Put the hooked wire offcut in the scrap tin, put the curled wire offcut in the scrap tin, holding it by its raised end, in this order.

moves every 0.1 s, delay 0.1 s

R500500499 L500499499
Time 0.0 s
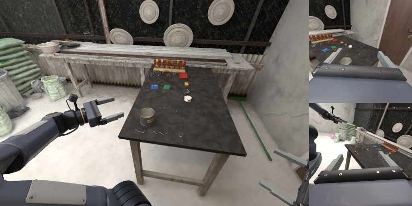C538 R590606303430507571566466567110e595549216 L460595363584507554554503416110e427558263

L501502501498498501500
L502507503496495501493
L505512506493492502500
L506517508490488503488
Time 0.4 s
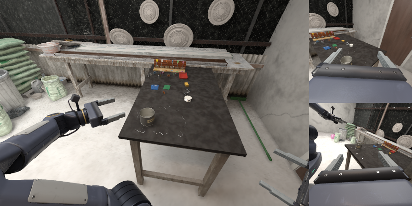C538 R590607303430507571566466567110e595549216 L461598365580511559559499419103e430556263

L507520509488486504500
R500499499 L507521510488485503495
L507521510488485503500
L506521509488485503495
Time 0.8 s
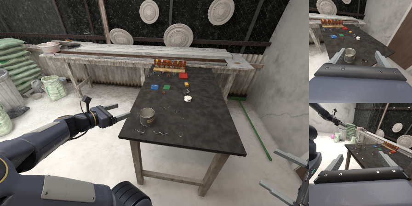C538 R590607303430507571566466567110e595549216 L464607370566526571575490434093e438550263

L506520509488485503500
L506520509488485503494
L506520508489485503500
L505520508489485503495
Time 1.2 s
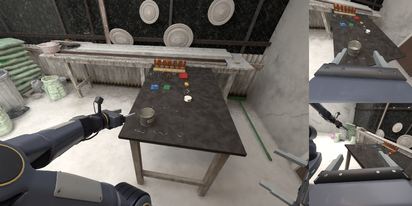C538 R590607303430507571566466567110e595549216 L466614373550540577586484452082e443547264

L506521508489484503500
L506521508489484503495
L506521508489484503500
L505520508490484503495
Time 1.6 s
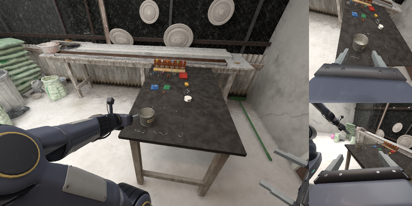C538 R590606303430507571566466567110e595549216 L469624377530554578595482476072e447545268

L506520508490484503500e495500523
L506521507490484502494e492503527
L506522506490484502500e501500532
L506520507491483503495
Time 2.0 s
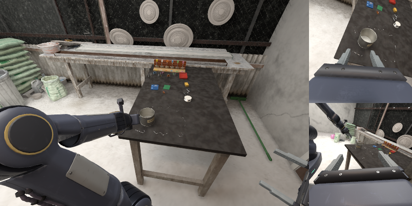C538 R590607303430507571566466567110e595549216 L471633381510567574599483502061e447544278

L506520507491483503500
L507521507492483503494
L507521506492483503500
L507521506492483503495
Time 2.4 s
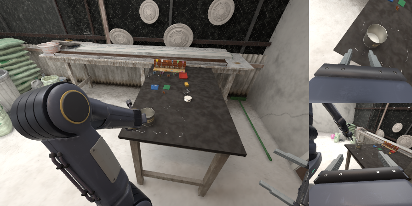C538 R590607303430507571566466567110e595549216 L474642384490576565595489528050e455542293

L507520506492483502500
L507520507492483502497
L506518506494485502500
L505514504495488502500
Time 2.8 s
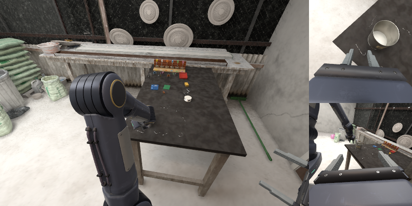C538 R590607303430507571566466567110e595549216 L477651387473582550586497551042e470543308

L503508501497493501500
hold
hold
hold
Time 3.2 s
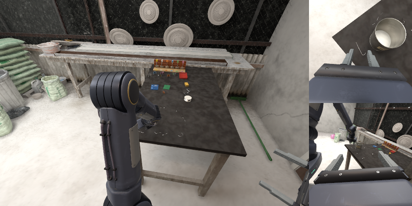C538 R589607303430507571566466567110e595549216 L478654388467583545581500559042e477545315

hold
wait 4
L500503502500500500494
L500509505500500500480
L501518511
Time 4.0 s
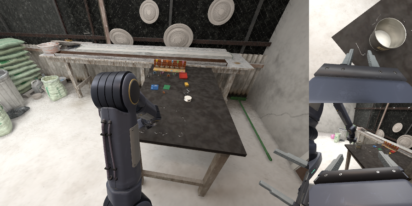C538 R590607303430507571566466567110e595549216 L478656389467583545581500559040e478546317

L502523515500500500478
L501523515
L499519511
L497514506
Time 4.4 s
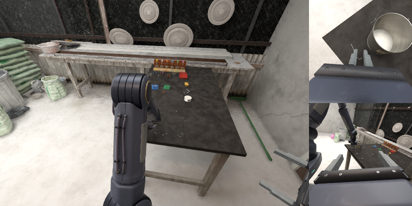C538 R589607303430507571566466567110e595549215 L479664394467583544581500559018e485551324

L498509503
L499504501
hold
hold
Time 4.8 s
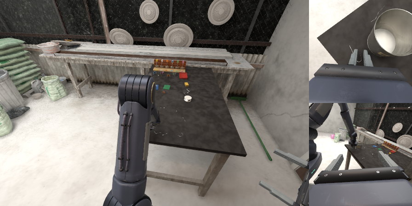C538 R589607303430507571566466567110e595549215 L478668396467583545581500559018e488553327

L499499499500500500482
hold
hold
hold
hold
